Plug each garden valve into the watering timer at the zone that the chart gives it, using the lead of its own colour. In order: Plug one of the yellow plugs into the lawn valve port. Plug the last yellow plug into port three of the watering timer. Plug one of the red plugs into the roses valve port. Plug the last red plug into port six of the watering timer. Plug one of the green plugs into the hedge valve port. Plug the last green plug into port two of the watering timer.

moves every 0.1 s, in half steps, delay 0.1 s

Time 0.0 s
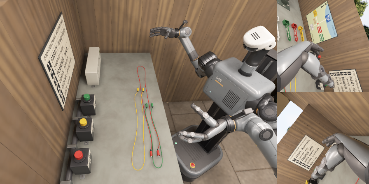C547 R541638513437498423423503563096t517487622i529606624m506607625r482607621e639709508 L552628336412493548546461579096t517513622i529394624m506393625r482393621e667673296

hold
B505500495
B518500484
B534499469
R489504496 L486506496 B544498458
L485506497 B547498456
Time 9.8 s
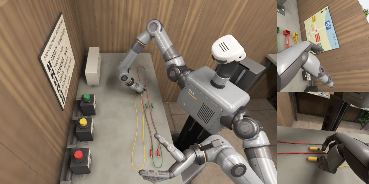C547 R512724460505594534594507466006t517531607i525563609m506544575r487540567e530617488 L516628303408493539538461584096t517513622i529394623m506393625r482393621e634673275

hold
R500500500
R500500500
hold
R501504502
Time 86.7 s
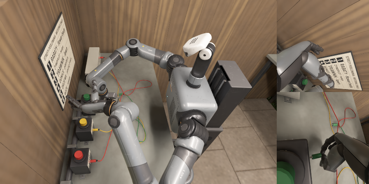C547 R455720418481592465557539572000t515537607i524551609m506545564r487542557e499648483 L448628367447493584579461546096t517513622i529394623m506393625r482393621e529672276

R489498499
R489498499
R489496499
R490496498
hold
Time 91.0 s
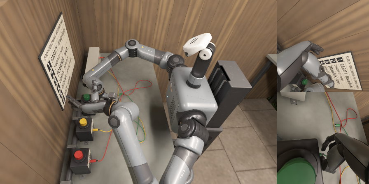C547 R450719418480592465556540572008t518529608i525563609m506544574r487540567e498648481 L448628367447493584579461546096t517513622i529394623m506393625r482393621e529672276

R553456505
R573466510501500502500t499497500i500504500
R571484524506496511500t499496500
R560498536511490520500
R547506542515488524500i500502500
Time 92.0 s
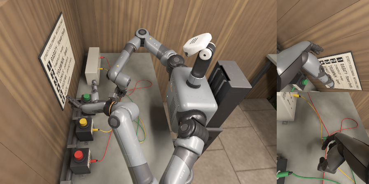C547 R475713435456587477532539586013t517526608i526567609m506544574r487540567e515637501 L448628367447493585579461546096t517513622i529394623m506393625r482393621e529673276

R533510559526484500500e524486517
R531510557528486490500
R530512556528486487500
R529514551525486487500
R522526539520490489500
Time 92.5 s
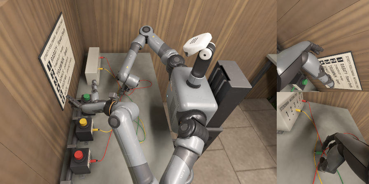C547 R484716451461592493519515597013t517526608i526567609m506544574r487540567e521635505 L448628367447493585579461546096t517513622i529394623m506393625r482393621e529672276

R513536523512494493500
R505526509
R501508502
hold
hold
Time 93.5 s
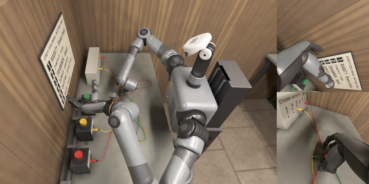C547 R481723453466594499517507598013t517526608i526567609m506544574r487540567e515640501 L448628367447493584579461546096t517513622i529394623m506393625r482393621e529672276

R496518498
hold
hold
R500500500
hold
hold
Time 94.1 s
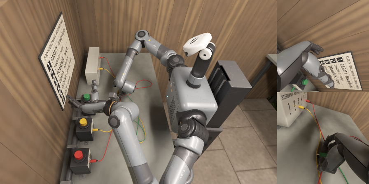C547 R479726453466594499517507598013t517526608i526567609m506544574r487540567e514641501 L448628367447493584579461546096t517513622i529394623m506393625r482393621e529672276

R501504502
R501510502
R500512500
R500512500
R500512500
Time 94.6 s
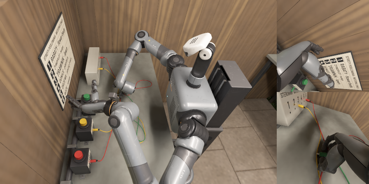C547 R479728453466594499517507598013t517526608i526567609m506544574r487540567e513642500 L448628367447493584579461546096t517513622i529394623m506393625r482393621e529672276

R500510500
R500508500
R500508500
R500500500m500500501
hold
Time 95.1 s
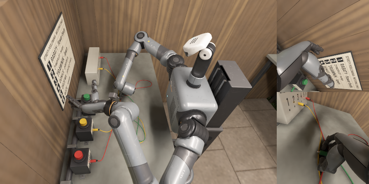C547 R479731453466594499517507598013t517526608i526567609m506544574r487540567e513643500 L448628367447493585579461546096t517513622i529394623m506393625r482393621e529672276

hold
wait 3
Ri500499500
Rt500505500i499495500
hold
R500498500i499495500
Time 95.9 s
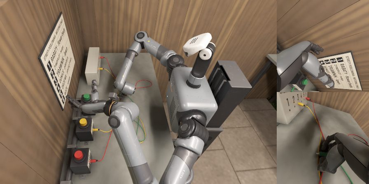C547 R479730453466594499517507598010t517528608i526565609m506544575r487540567e513643500 L448628367447493584579461546096t517513622i529394623m506393625r482393621e529672276

Ri499495500
Ri499495500
Rt500501500i499495500
Rt500502500i499495500
Rt500504500i499495500
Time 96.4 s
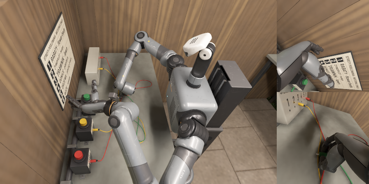C547 R479730453466594499517507598003t517531608i525557609m506544575r487540567e513643500 L448628367447493584579461546096t517513622i529394623m506393625r482393621e529672276

Rt500500499i500499499
Rt501504498i500496497m500500499r500500499
Rt501507497i499493496m500500497r500500497
hold
Rm500500497r500500497
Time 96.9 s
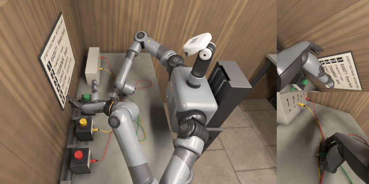C547 R479730453466594499517507598002t517531608i525556609m506544573r487540565e513643500 L448628367447493585579461546096t517513622i529394623m506393625r482393621e529672276

Rm500500497r500500497
Rm500500497r500500497
Rm500500497r500500497
hold
Rm500500497r500501497
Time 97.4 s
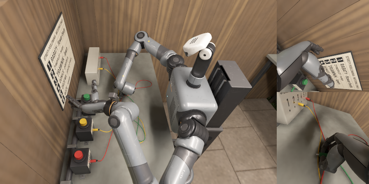C547 R479730453466594499517507598002t516532608i525556610m506544569r487540560e513643500 L448628367447493585579461546096t517513622i529394623m506393625r482393621e529672276

hold
hold
R495492497m500500497r500501498
R487484497
R475478495
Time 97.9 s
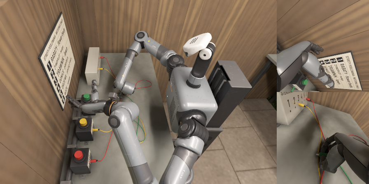C547 R478728453466594499517507598002t516532608i525556610m506544565r487542557e513642500 L448628367447493584579461546096t517513622i529394623m506393625r482393621e529672276

R464476494
R455480493
R451488491
R451506491
R461520493
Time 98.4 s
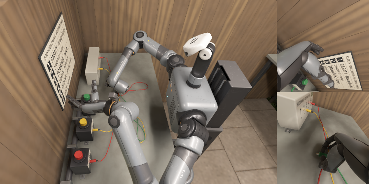C547 R467724451466594499517507598001t516532608i525555610m506544564r487542556e510641498 L448628367447493584579461546096t517513622i529394623m506393625r482393621e529672276

R476524496
R489520499
R497512500
hold
hold
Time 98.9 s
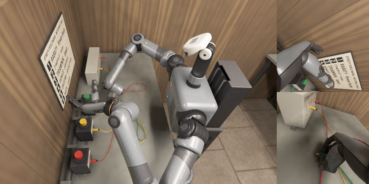C547 R463729450466594499517507598001t516532608i525555610m506544564r487542556e507644495 L448628367447493584579461546096t517513622i529394623m506393625r482393621e529672276

hold
hold
R501488502499502506500
R500476503499506511500
R498466504498508520500
R497462505499510527500
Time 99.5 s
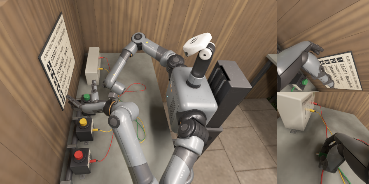C547 R462726450460592499520509598001t516532608i525555610m506544564r487542556e508643495 L448628367447493585579461546096t517513622i529394623m506393625r482393621e529672276

R496464508498510530500
R496468508498508533500
R496470508499508534500
R498472510501508533500
R498472510501508533500
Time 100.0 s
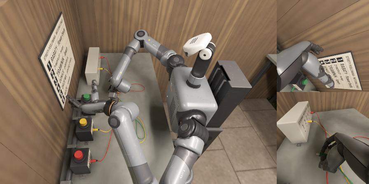C547 R460716452435576503524517596001t516532608i525555610m506544564r487542556e512640499 L448628367447493585579461546096t517513622i529394623m506393625r482393621e529672276

R496472508499510534500
R496472508498510533500
R495472509498508533500
R495474509500508531500
R496476508501508530500e494498492
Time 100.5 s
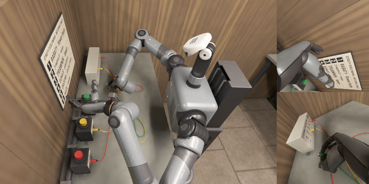C547 R458707455415552508525526593001t516532608i525555610m506544564r487542556e513639500 L448628367447493585579461546096t517513622i529394623m506393625r482393621e529672276

R497480505502506524500e491494489
R497484503500504518500e494490492
R500492503
R501498502500502503500
R500500500
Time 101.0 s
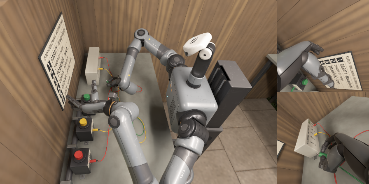C547 R458703457408537512524530592001t516532608i525555610m506544564r487542556e512638498 L448628367447493584579461546096t517513622i529394623m506393625r482393621e529672276

hold
hold
hold
R498510501500496487500
R497520503500494474500
R495524504500494469500
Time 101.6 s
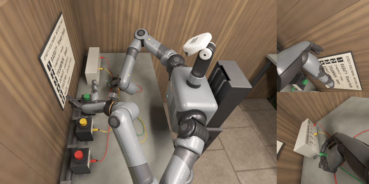C547 R457705457410543511525528593001t516532608i525555610m506544564r487542556e512638499 L448628367447493584579461546096t517513622i529394623m506393625r482393621e529672276

R494526505499494467500
R494528505499494464500
R495528504499492464500
R494528502501492466500
R493530504501492466500
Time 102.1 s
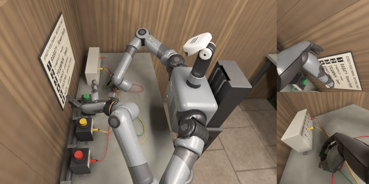C547 R457712457426567506527521594001t516532608i525555610m506544564r487542556e514637500 L448628367447493584579461546096t517513622i529394623m506393625r482393621e529672276

R493530504499494464500
R495530504499494464500
R494532505499494467500
R493536504500494472500
R494534502499494477500
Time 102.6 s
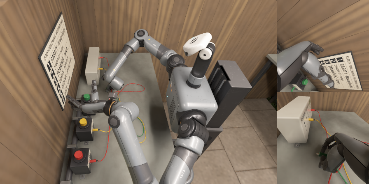C547 R455722458451587502526512596001t516532608i525555610m506544564r487542556e512640498 L448628367447493584579461546096t517513622i529394623m506393625r482393621e529672276

R495530504500496484500
R497524503501498489500
R498518501501498492500
R500510500
R500504500
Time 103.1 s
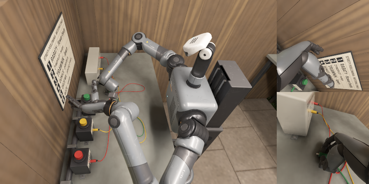C547 R455730459465594501524508597001t516532608i525555610m506544564r487542556e508643496 L448628367447493584579461546096t517513622i529394623m506393625r482393621e529672276

hold
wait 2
Rt501503499i500496498
Rt500500501i500499500
Rt500499500i500501500
Rt500498500i500502500
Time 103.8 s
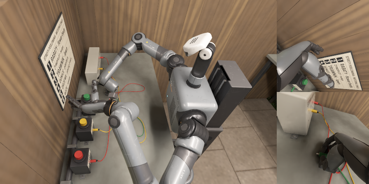C547 R455730459465594501524508597002t516532608i525555610m506544564r487542556e508643496 L448628367447493584579461546096t517513622i529394623m506393625r482393621e529672276

Rt500497500i500503500
Rt500497500i500504500
Rt500492500i501511500m500499504r500499504
Rt501494500i501509499m500500506r500498506
Rt501498500m500500506r500498508
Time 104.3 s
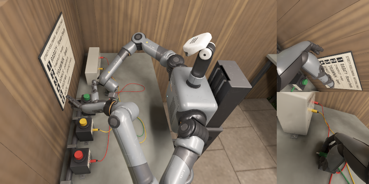C547 R455730459465594501524508597011t516526608i525563610m506543566r487541558e508643496 L448628367447493584579461546096t517513622i529394623m506393625r482393621e529672276

Rm500500506
Rm500500505r500500504
Rm500500504
Rr500500502
Rr500500501
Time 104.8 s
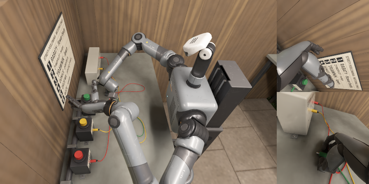C547 R455730459465594501524508597013t517526608i526567609m506543574r487540566e508643496 L448628367447493585579461546096t517513622i529394623m506393625r482393621e529672276

hold
R503500497500508500500
R509500492500522500500
R515502490502528499500e483508483
R518502490502524499500e487504485
R522502492500514500500t500501500i500499500
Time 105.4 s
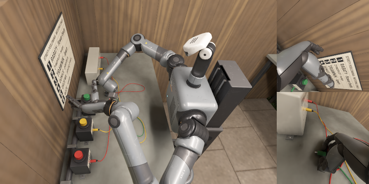C547 R457730458466594506537507593013t517526608i526567609m506544574r487540567e506645494 L448628367447493584579461546096t517513622i529394623m506393625r482393621e529672276

R526500497t500503499i500497499m500500499r500500499
R518496500t500500499i500499500m500500501r500501500
R508500501t500503499i500498499m500500499r500500499
Rt500501500i500499500m500500501r500500501
Rt500501500
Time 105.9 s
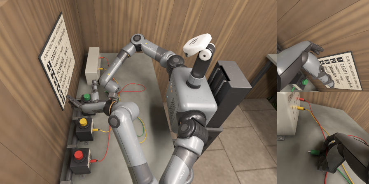C547 R461730457467594508542507590011t517527607i526566609m506544575r487540566e507645494 L448628367447493585579461546096t517513622i529394623m506393625r482393621e529673276

Rt500502499i500497499m500500498r500500498
Rt500499500i500501500m500501500r500500501
Rt500501500i500498500m500500499r500500499
R496500501t500499501i500501501m500500501r500500501
R491500502t500501500i500498500
R491500502500502500500t500501501i500499501m500500501
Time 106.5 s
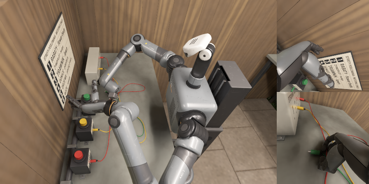C547 R461731457467594508542507590009t517529607i525564609m506544574r487540566e506645494 L448628367447493584579461546096t517513622i529394623m506393625r482393621e529673276

Rt500501500i500499500
R500502500t500504499i500497499m500500498r500500498
R500504500t500500499i500499500m500500501r500500501
R500506500t500502499i500497499m500500499r500500499
Rt500499501i500501501m500500501r500500501
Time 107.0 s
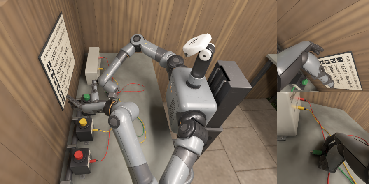C547 R460731457467594508543507590005t517531607i525561608m506544574r487540565e506645493 L448628367447493585579461546096t517513622i529394623m506393625r482393621e529673276

R500500500
Ri500502501
hold
Rt499498501
Ri500501500
hold
Rt500500501i500499500
R500500500t500504501i500495500
R501498502
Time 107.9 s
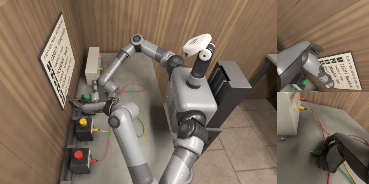C547 R460731457467594508543507590005t517532607i525561609m506544575r487540566e506645493 L448628367447493585579461546096t517513622i529394623m506393625r482393621e529673276

Rt500504500i500495500
R501498502t500503500i500495500
Ri500495500
Rt500503500i500495500
Rt500499499i500499499
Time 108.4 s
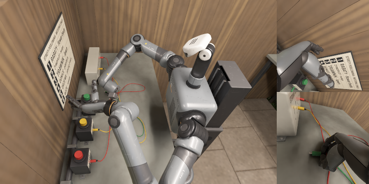C547 R460731457467594508543507590000t517536608i525555610m506544575r487540566e506645494 L448628367447493584579461546096t517513622i529394623m506393625r482393621e529673276

Rt501504498i500495497m500500499r500500499
Rt501509496i499491495m500500497r500500497
Rt501511495i499490494
Rm500500497r500500497
Rt502510495i499491494m500500497r500500497
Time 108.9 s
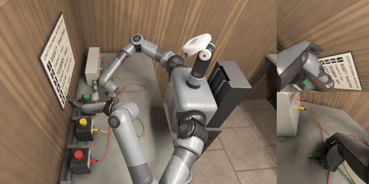C547 R460731457467594508543507590000t516537607i524552609m506544572r487540564e506645494 L448628367447493585579461546096t517513622i529394623m506393625r482393621e529673276

Rm500500497
R500494500m500500497r500500497
R500484500m500500497r500500497
R506468501
R511456501m500500497r500501498
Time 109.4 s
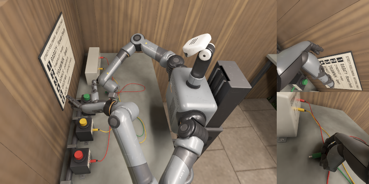C547 R460728457467594509543507590000t516538607i524552608m506544567r487540559e507644494 L448628367447493585579461546096t517513622i529394623m506393625r482393621e529673276

R517438502
R521420504
R516440529498500510500m500501498r500501499
R505480566495498525500
R502500594490498529500
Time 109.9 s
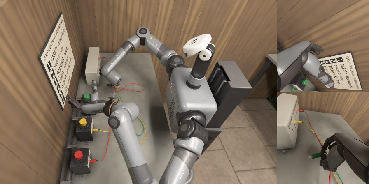C547 R463713464458591506541513590000t516538607i524552608m506545564r487542557e519635503 L448628367447493585579461546096t517513622i529394623m506393625r482393621e529673276

R508498607486498521500
R509494609481500505500
R507492600477500488500
R495496589477498478500
R482506579476498473500
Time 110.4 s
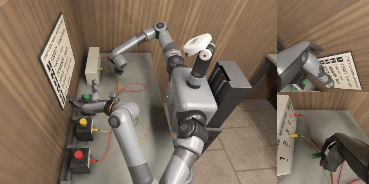C547 R465712491458590490541529586000t516538607i524552608m506545564r487542557e545632515 L449628367447493585579461546096t517513622i529394623m506393625r482393621e529673276

R468520552484498480500
R455530521
R464524501500500497500
R485510497
hold
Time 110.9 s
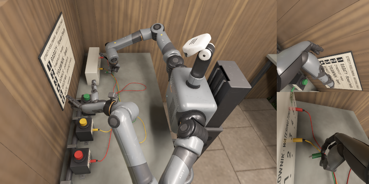C547 R456717498467593482544531584000t516538607i524552608m506545564r487542557e538635514 L448628367447493584579461546096t517513622i529394623m506393625r482393621e529673276

hold
hold
hold
R481510502500508500500e478500492
R465520505500516500500
